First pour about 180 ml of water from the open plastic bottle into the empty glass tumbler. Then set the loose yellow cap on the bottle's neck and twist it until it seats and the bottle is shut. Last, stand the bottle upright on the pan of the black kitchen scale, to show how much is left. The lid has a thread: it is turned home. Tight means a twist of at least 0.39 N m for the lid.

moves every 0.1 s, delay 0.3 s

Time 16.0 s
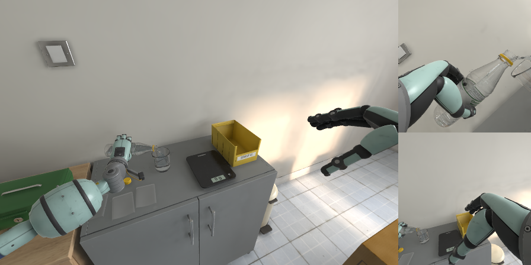C530 R559544317437567540522465591096t515488623i521606624m504606625r487607622e635565225 L423607399472559576502579439052t516487624i521420625m504419625r488421621e385596278

L499498497500500501500
hold
L499498498
hold
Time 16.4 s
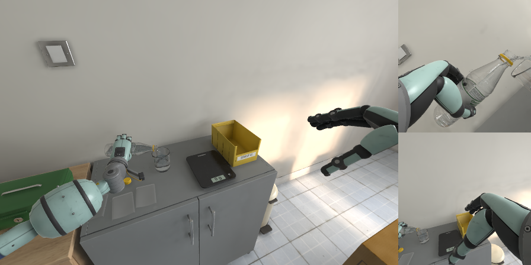C530 R559544317437567540522465591096t515488623i521606624m504606625r487607622e635565225 L423606399471558576501580440052t516487624i521420625m504419625r488421621e385596278

hold
hold
hold
hold
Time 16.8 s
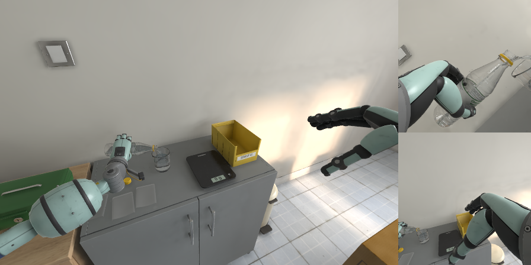C530 R559544317437567540522465591096t515488623i521606624m504606625r487607622e635565225 L423606399471558576501580439052t516487624i521420625m504419625r488421621e385595278

hold
L499499498
L498502498500500496500
L497506497500500492500
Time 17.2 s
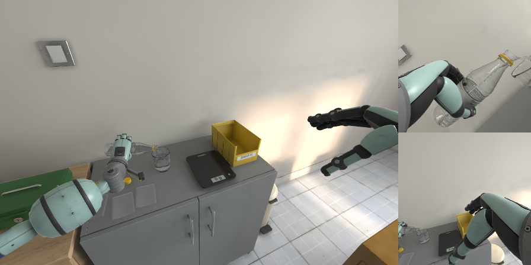C530 R559544317437567540522465591096t515488623i521606624m504606625r487607622e635565225 L423606399471558576501580439052t516487624i521420625m504419625r488421621e385595278

L497509497501499488500e510511502
L498511497501499485500
L499511498501500485500
L499510498500500486500
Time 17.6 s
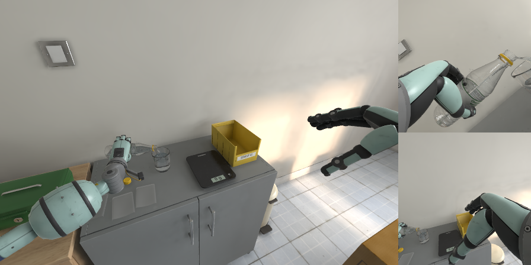C530 R559544317437567540522465591096t515488623i521606624m504606625r487607622e635565225 L422609399477561576510579440052t516487624i521420625m504419625r488421621e385597277

L500507498500500487500
L500503498501500488500
L500501498501500493500
hold
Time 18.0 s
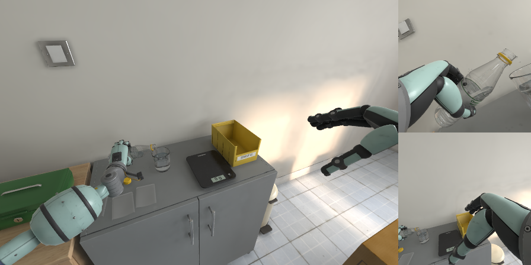C530 R559544317437567540522465591096t515488623i521606624m504606625r487607622e635565225 L423614399493564577528575440052t516487624i521420625m504419625r488421621e388602274

hold
hold
hold
hold
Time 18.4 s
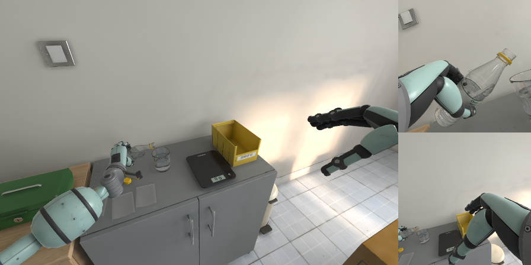C530 R559544317437567540522465591096t515488623i521606624m504606625r487607622e635565225 L423614399495564577531574441052t516487624i521420625m504419625r488421621e389603273

hold
hold
hold
hold
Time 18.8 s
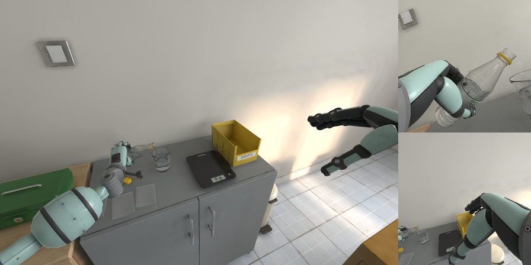C530 R559544317437567540522465591096t515488623i521606624m504606625r487607622e635565225 L423614399495564577531574441052t516487624i521420625m504419625r488421621e389603273

hold
hold
hold
hold
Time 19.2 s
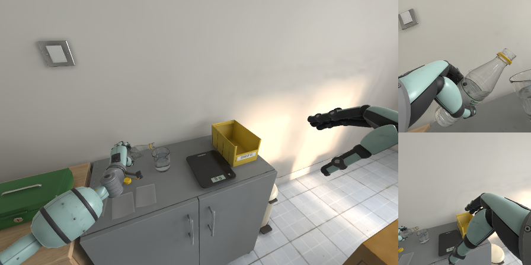C530 R559544317437567540522465591096t515488623i521606624m504606625r487607622e635565225 L423614399495564577531574441052t516487624i521420625m504419625r488421621e389603273

hold
L500497498500499498500
L500496498499499495500
L499494498499499491500
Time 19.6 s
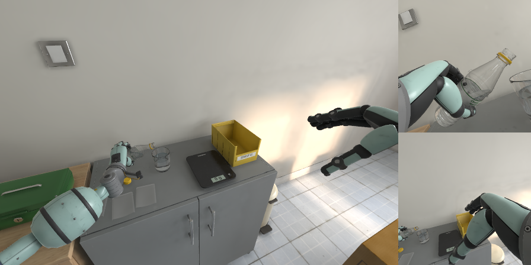C530 R559544317437567540522465591096t515488623i521606624m504606625r487607622e635565225 L423614399495564577531574441052t516487624i521420625m504419625r488421621e389603273

L498492498500498488500e506502508
L498491498500498485500
L498491498500499483500
L498492498501499482500
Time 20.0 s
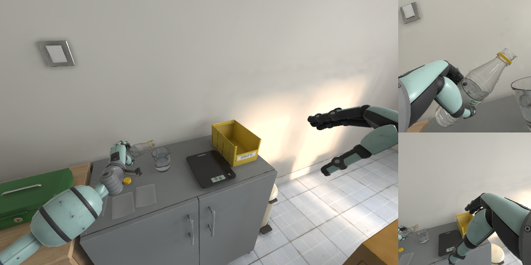C530 R559544317437567540522465591096t515488623i521606624m504606625r487607622e635565225 L424612399504564576544568441052t516487624i521420625m504419625r488421621e389603273

L498493498501500482500
L501493496501500482500
L504493492500500482500e507505503
L511494485500502483500e505505499
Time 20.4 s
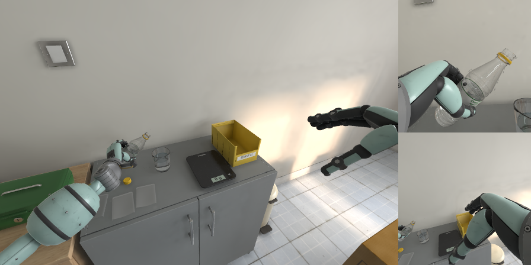C530 R559544317437567540522465591096t515488623i521606624m504606625r487607622e635565225 L424610399518561577559556441052t516487624i521420625m504419625r488421621e390605272

L517494479500503485500e505506495
L525494471499504486500e507509493
L531493467499505487500e508510491
L535495466498505488500e511512492
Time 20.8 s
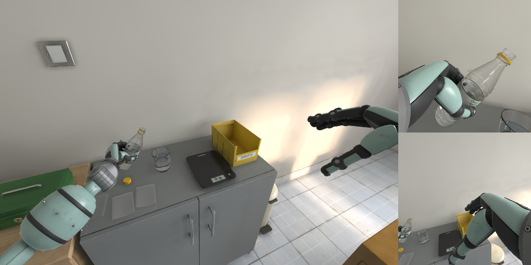C530 R559544317437567540522465591096t515488623i521606624m504606625r487607622e635565225 L429607394535555576569539440052t516487624i521420625m504419625r488421621e390607267

L538496468498505488500e514513495
L542499473499506487500e519516499
L545500479499506487500e524518503
L547501484499506487500e529519507
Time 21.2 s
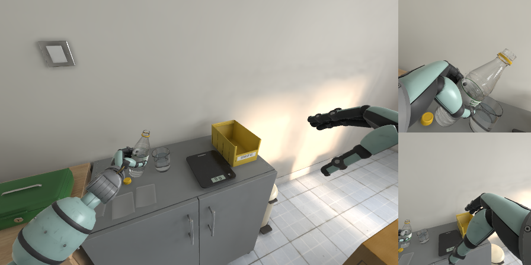C530 R559544317437567540522465591096t515488623i521606624m504606625r487607622e635565225 L445605380551548571571524434052t516487624i521420625m504419625r488421621e393611260

L547503488499506487500e532519508
L544507490499506488500e533518507
L539509492500505490500e531515506
L528512493500504493500
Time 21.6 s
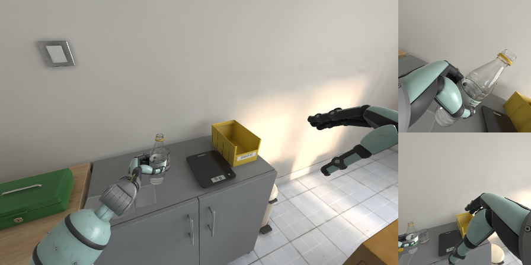C530 R559544317437567540522465591096t515488623i521606624m504606625r487607622e635565225 L466606373565538566568509427052t516486624i521420625m504419625r488421621e404619258

L518514495500502495500
L508514496500501497500
L502512497
L499508498
